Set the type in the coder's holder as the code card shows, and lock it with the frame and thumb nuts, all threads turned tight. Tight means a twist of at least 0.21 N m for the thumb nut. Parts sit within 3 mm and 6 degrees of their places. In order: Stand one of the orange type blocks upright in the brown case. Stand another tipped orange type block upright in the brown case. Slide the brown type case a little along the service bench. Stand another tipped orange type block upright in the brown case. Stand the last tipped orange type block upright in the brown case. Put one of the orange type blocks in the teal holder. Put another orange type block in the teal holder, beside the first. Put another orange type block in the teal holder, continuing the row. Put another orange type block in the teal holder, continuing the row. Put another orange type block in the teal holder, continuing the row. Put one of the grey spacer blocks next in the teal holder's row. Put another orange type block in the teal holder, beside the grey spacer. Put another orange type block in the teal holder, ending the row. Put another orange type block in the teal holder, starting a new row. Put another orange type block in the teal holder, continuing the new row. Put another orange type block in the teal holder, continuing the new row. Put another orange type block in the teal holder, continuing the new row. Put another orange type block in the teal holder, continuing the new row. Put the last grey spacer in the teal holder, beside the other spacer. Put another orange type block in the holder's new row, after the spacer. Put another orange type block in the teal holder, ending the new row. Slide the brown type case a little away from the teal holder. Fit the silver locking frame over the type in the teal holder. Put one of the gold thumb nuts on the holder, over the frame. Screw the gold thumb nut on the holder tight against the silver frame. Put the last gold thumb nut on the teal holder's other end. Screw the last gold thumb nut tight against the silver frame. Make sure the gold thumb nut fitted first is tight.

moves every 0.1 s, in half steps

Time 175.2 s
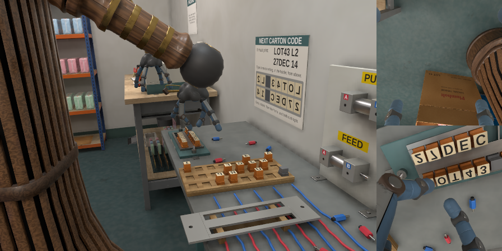C517 R504586529500600501573499569027t500477679i643500660m500523679r358500660e507516424 L447562651500600500593500463196t500610679i610500679m500390679r390500679e391406624

R583500404498454502500r497500497e528474419
R583500404498454500500i502500499e524472419
R583500404498454500500r499500499e522468421
R583498404498454500500r497500497
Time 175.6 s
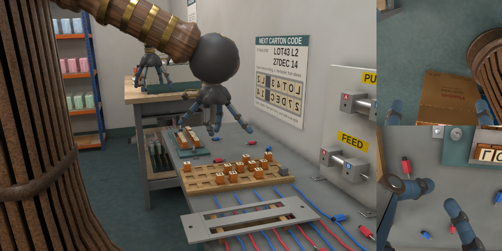C517 R523586508500600501544499590027t500477679i646500657m500523679r358500662e512510404 L446562651500600500593500463196t500610679i610500679m500390679r390500679e391407624

R583498404498454500500r497500497
R583498404498456500500r495500496
R583496404500456500500r495500496e509464436
R581498404500454500500e509462442
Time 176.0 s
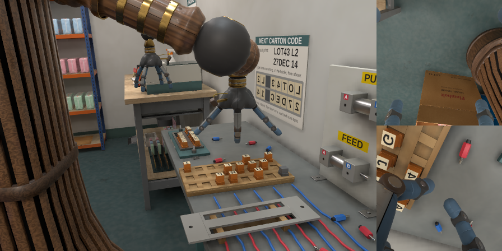C517 R541586487500600500510500600027t500477679i645500659m500523679r356500660e514503387 L447562651500600500593500463196t500610679i610500679m500390679r390500679e390407624

R583498404500454500500e505466446
R583498406500454500500e502468452
R581498406500454500500e502470458
R575508412498458498500e500480468
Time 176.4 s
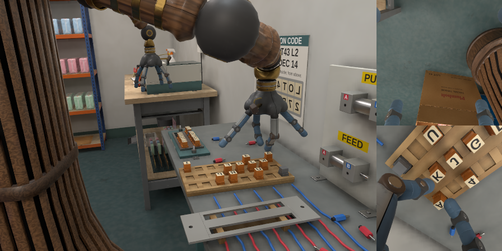C517 R560586467499600500474499597027t500477679i645500659m500523679r354500657e514496375 L447562651500600500593500463196t500610679i610500679m500390679r390500679e390407624

R566524421500462498500e497492480
R545534448500474498500e498502496
R517538477
R500528494
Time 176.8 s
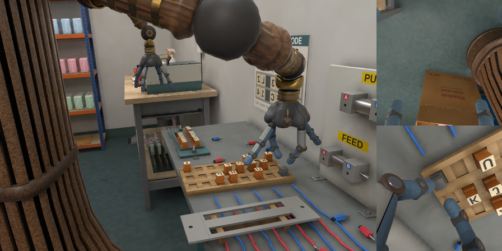C517 R570593455499600500455499590027t500477679i645500659m500523679r354500657e513496372 L447562651500600500593500463196t500610679i610500679m500390679r390500679e390407624

R498510498
R496500500500500500500
hold
hold
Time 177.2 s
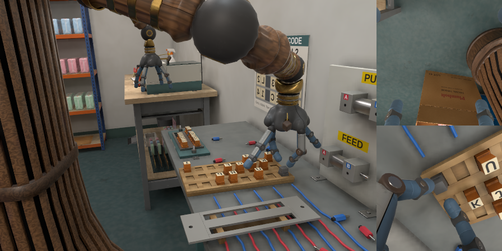C517 R570595455499600500456500590027t500477679i645500659m500523679r354500657e513497372 L447562651500600500593500463196t500610679i610500679m500390679r390500679e390407624

R498510498
R498522500
R496530500500500498500
R498528498t500502500m500499500
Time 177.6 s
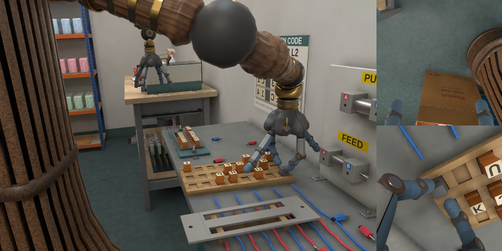C517 R570599455500600500456500590027t500477679i645500659m500523679r354500657e512500373 L447562651500600500593500463196t500610679i610500679m500390679r390500679e390407624

R498518498t500506500m500495500
R496506500
Rt500506500m500495500
Rt500502499m500497499
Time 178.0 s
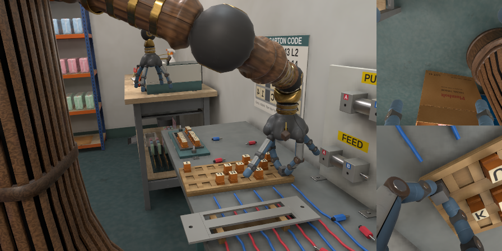C517 R570601455500600500456500590019t500482680i645500659m500520680r354500657e512501374 L447562651500600500593500463196t500610679i610500679m500390679r390500679e390407624

R498500498t500507496i499500501m500491495r503500503
Rt500511493i495500504m500484491r507500506
Rt500513492i491500507m500482489r507500506
Ri492500507m500482490r508500506
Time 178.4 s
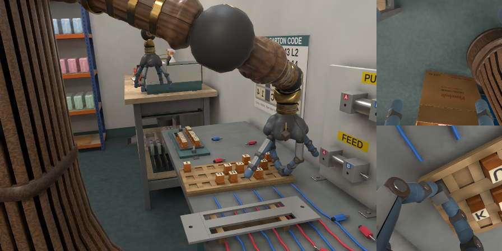C517 R570602455500600500456500590016t500483678i640500663m500519679r359500662e512501374 L447562651500600500593500463196t500610679i610500679m500390679r390500679e390407624

R498484498t500512494i492500506r508500506
R498464498i492500506r508500506
R492440508500502500500i492500505r508500505e512470497
R481426519500508500500i493500504m498482490r508500505e514464497
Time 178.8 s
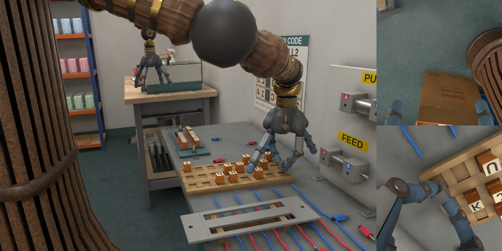C517 R569595456500600500456500590015t500484679i630500670m501519679r369500669e513497372 L447562651500600500593500463196t500610679i610500679m500390679r390500679e390407624

R460438544500522500500r508500505e511480511
R434466571500534500500i494500503r508500505e508504532
R419486588500540502500i494500503e507520550
R417496594500544502500e505528560
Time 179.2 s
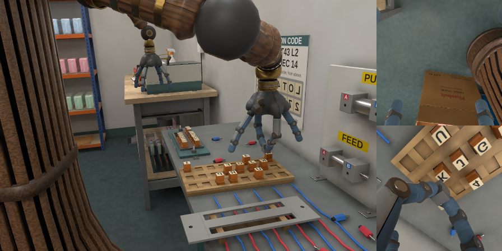C517 R557586470500600500478500598015t500484679i622500674m501519679r378500675e515497377 L446562651500600500593500463196t500610679i610500679m500390679r390500679e390407624

R417498594500544500500i495500502r501500500e503530566
R417498594500544500500e500530570
R415498592500544500500i496500502r501500500e498530574
R415498594502544500500r503500501e496530578
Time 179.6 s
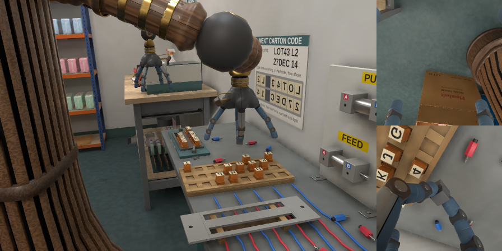C517 R539585492500600499513501599015t500484679i617500676m501519679r380500675e515503391 L447562651500600500593500463196t500610679i610500679m500390679r390500679e391407624

R417498594502544500500e492530580
R417498592500544500500r503500501e490528588
R417498594500542500500e485526591
R415498594502542500500e481524591
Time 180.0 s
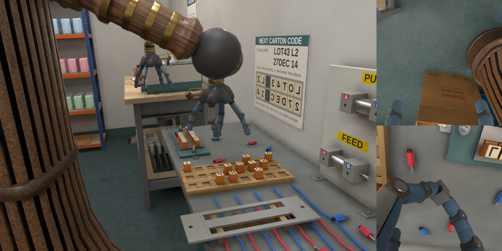C517 R521585513500600499545501589015t500484679i616500677m501519679r384500677e512509410 L447562651500600500593500463196t500610679i610500679m500390679r390500679e391407624

R415498592502544500500e477522593
R417496592502544500500e473520595
R415496592502544500500e467518598
R417496592502544498500e463512598
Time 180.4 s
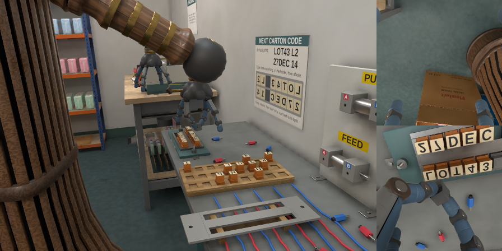C517 R503585534500600499573501569015t500484679i616500677m501519679r384500677e506514430 L447562651500600500593500463196t500610679i610500679m500390679r390500679e391407624

R417498592502544498500e459508600
R417500592502542500500m497482490r501500500e455506598
R434518573502534500500e456508578
R456544544502522498500e461516550
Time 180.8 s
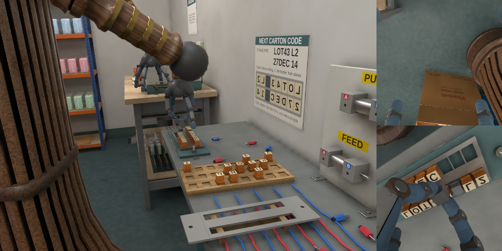C517 R486587554499600498590501543015t500484679i616500677m500519679r385500677e497516450 L446562651500600500593500463196t500610679i610500679m500390679r390500679e391406624

R479554519504510498500e473520523
R494548504e484516507
R500530498
R500514496502500500500
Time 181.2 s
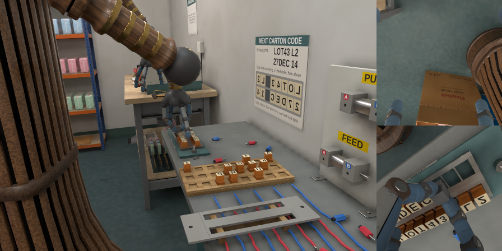C517 R483597557500600499592500539015t500484679i616500677m500519679r385500677e493519453 L447562651500600500593500463196t500610679i610500679m500390679r390500679e391406624

hold
hold
hold
R498498498
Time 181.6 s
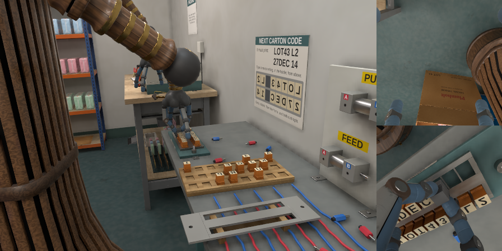C517 R483597557500600500592500539015t500484679i616500677m500519679r385500677e493519453 L446562651500600500593500463196t500610679i610500679m500390679r390500679e391406624

hold
R498502496
R500506494500498500500
R500508494
R500508496
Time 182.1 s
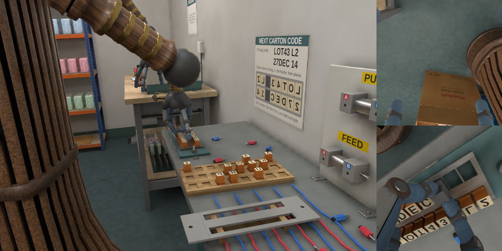C517 R484599556500600500592500539015t500484679i616500677m500519679r385500677e493520452 L447562651500600500593500463196t500610679i610500679m500390679r390500679e391406624

R498508496
R498508498
R498510498
R498510498
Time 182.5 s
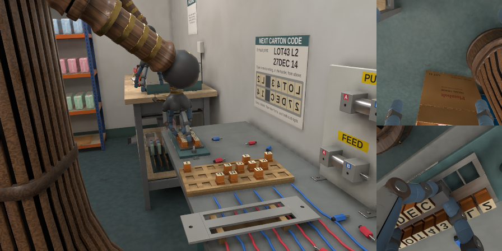C517 R484601556500600500592500539015t500484679i616500677m500519679r385500677e492521452 L447562651500600500593500463196t500610679i610500679m500390679r390500679e391406624

R498508498
R498504498
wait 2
R498498498
hold
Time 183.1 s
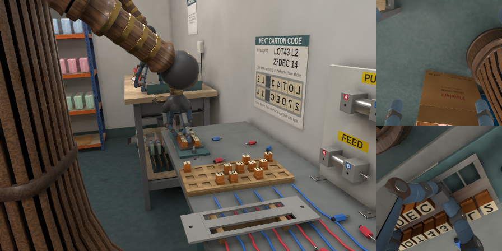C517 R484602556500600500592500539015t500484679i616500677m500519679r385500677e491521452 L447562651500600500593500463196t500610679i610500679m500390679r390500679e391406624

hold
hold
Rt500507496m498489494
Rt500501499m500498499
Rt500499500m500501500
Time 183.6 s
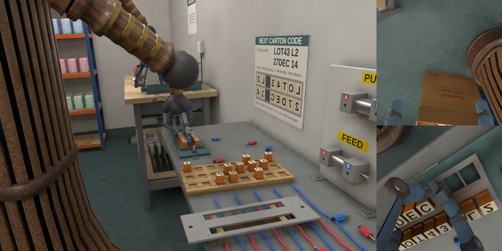C517 R484602556500600500592500539017t500482679i616500677m500519679r385500677e491521452 L447562651500600500593500463196t500610679i610500679m500390679r390500679e391406624

Rt500499500m500502500
Rt500499500m500502500
Rt500498500m500503500
Rt500496500i502500499m500504500r498500499
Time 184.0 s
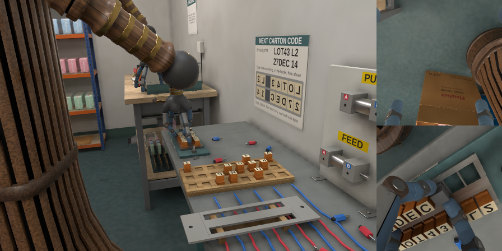C517 R484602556500600500592500539022t500480679i616500677m500521679r385500677e491521452 L447562651500600500593500463196t500610679i610500679m500390679r390500679e391406624

Rm500503500
hold
Rm500503501
R498492498
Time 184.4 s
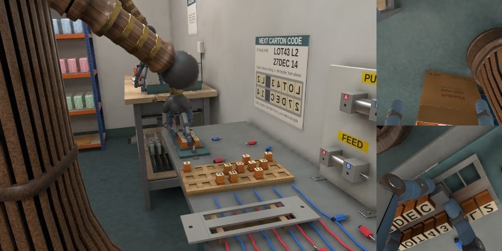C517 R484602556500600500592500539026t500477679i617500676m500523678r383500676e491521452 L447562651500600500593500463196t500610679i610500679m500390679r390500679e391406624

R498474498m500503501
R500452492500496500500i502500499m500501500r498500499
R501426478500488500500i515500492m500499500r485500492
R502424452500474500500i517500490r480500489e538476466
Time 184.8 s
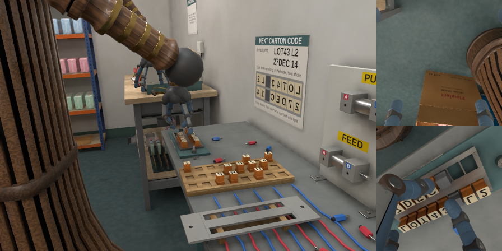C517 R484590553500600501589500546027t500477679i626500672m500524679r375500672e495519450 L447562651500600500593500463196t500610679i610500679m500390679r390500679e391406624

R506452412500454500500i516500490r484500490e546486430
R512482382498440500500t500499500i514500489r485500490e543496402
R513496370498432502500i511500491r490500492e537496392
R513500370496430502500i508500493r493500494e536488390
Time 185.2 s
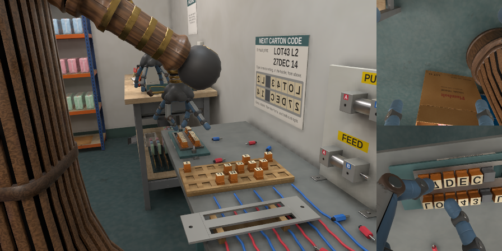C517 R487586528501600501559499581027t500477679i642500660m500524679r358500661e504518428 L447562651500600500593500463196t500610679i610500679m500390679r390500679e391406624

R513500370496432500500r497500497e532482389
R512500372496432500500e530474387
R513500370496432502500r495500496e526464387
R511500370496432502500r495500496e522454387
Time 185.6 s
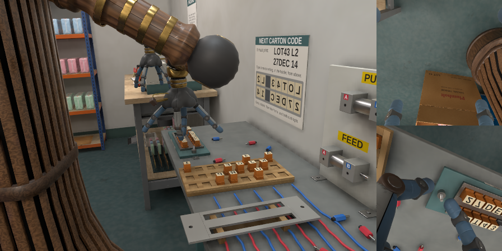C517 R490586500501600501511499599028t500476679i645500658m500524679r356500659e511512401 L446562651500600500593500463196t500610679i610500679m500390679r390500679e391407624

R513500370496432502500i501500500e518446387
R512504372496434502500r499500499e510444390
R510514382498438502500r499500499e503446400
R507524406498450502500
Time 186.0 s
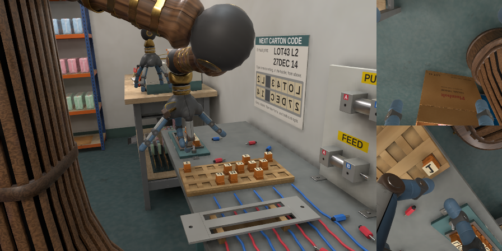C517 R492588474501600501463499593028t500476679i646500657m500524679r356500659e512501375 L447562651500600500593500463196t500610679i610500679m500390679r390500679e391407624

R505534446498472502500
R501534480
R498518494498498500500
hold
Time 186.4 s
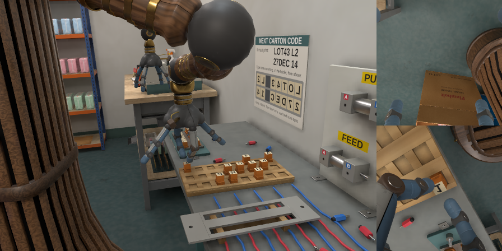C517 R493593470500600500455500589028t500476679i646500658m500524679r356500659e511500370 L447562651500600500593500463196t500610679i610500679m500390679r390500679e391407624

R498498498
hold
R498504498
R500518498
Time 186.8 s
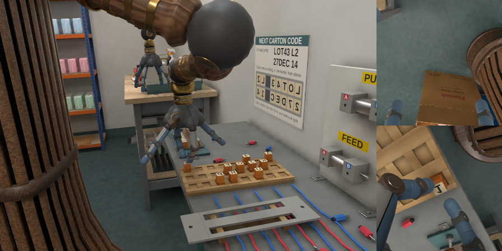C517 R493594470500600500455500589028t500476679i646500658m500524679r356500659e511500370 L447562651500600500593500463196t500610679i610500679m500390679r390500679e391407624

R500530498500502500500
R500532498
R498526498t500505500m500496500
R498512498t500506500m500495500
